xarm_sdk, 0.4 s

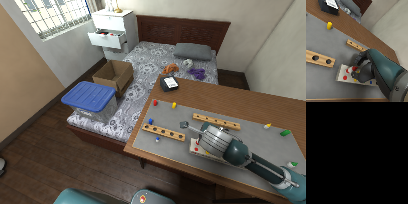R 425 -127 914, 1 -2 -100, 97 -25 1, 27, tips 15 26 124, 24 67 125, 6 68 125, -10 42 58, -22 42 54. Base. Camera 127 20 1446, 63 20 -75, 31 -95 0
arm.set_servo_cartesian([425.4, -127.4, 914.1, 179.3, 0.9, 75.5])
arm.set_gripper_position(238)
arm.move_thumb(15.0, 26.0, 124.2)
arm.move_index(23.8, 67.3, 124.9)
arm.move_middle(5.6, 68.4, 124.7)
arm.move_ring(-9.8, 41.6, 58.3)
arm.move_little(-22.2, 41.6, 53.6)
base.move(0.0, 0.0, 0.0)

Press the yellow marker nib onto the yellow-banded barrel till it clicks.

arm.set_servo_cartesian([425.5, -127.4, 951.8, 179.3, 0.9, 75.5])
arm.set_gripper_position(244)
arm.move_thumb(15.2, 24.9, 124.2)
arm.move_index(23.8, 68.6, 124.9)
arm.move_middle(6.4, 68.6, 125.5)
arm.move_ring(-9.8, 39.0, 63.5)
arm.move_little(-21.5, 39.7, 59.1)
